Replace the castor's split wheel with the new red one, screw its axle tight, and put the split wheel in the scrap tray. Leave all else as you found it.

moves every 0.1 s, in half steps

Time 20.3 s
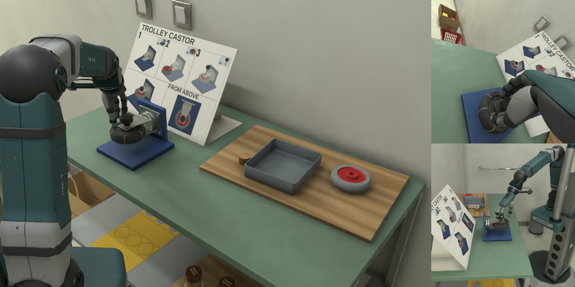C532 R431640514500600500504500600041t515521624i521573626m504580626e431562400

R487504557i501496499m501486498
R527504544500504500500i500501500m500495499
R552500503502510500500m500499500
R563494490502514500500i500503501m500502501
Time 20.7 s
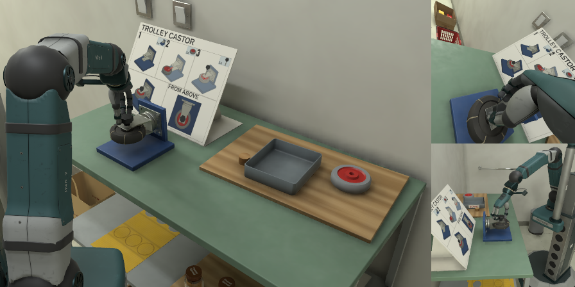C532 R438641520500600500508500600040t521517625i521572625m504572625e432565407

R564498496500512500500
R540500472500508500500t493507499i500501500
R506500440t496508499
R471496456500494498500t499502500
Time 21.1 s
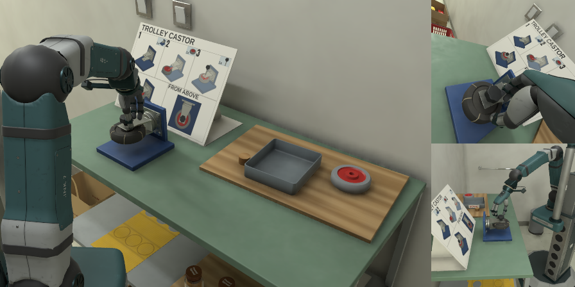C532 R443640513500600501513499599040t513521624i520580626m504573626e433562401

R448498497500488500500t501500501
R430502506498486500500t502499500i501490499
R424500497498486500500i502486499
R449502523498490500500i501487499m501490498
